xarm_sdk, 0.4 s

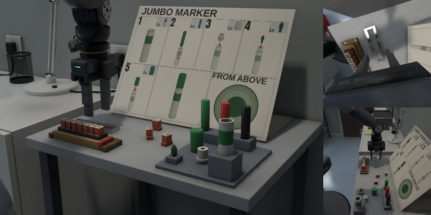R 453 289 51, -1 0 -100, 90 44 -1, 50. Base. Camera 57 -608 345, 51 81 -29, 84 -54 -2
arm.set_servo_cartesian([452.6, 289.2, 51.1, -179.3, -0.3, 116.1])
arm.set_gripper_position(384)
base.move(0.0, 0.0, 0.0)

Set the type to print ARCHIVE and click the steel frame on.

arm.set_servo_cartesian([453.2, 289.5, 38.6, -179.7, -0.1, 116.3])
